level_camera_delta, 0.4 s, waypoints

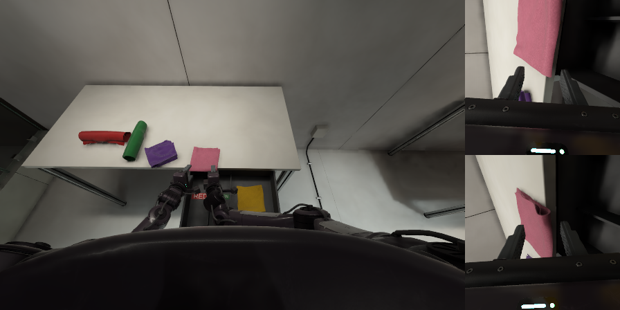R -94 726 347, -12 53 84, 0 85 -53, 52. L -213 724 349, 12 53 84, 0 84 -54, 52. Base. Head 0 58. Camera 1641, 0 85 53, 100 0 0

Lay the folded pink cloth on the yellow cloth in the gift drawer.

R499522506501499501500 L501524505501500500500 B500500500 E500500
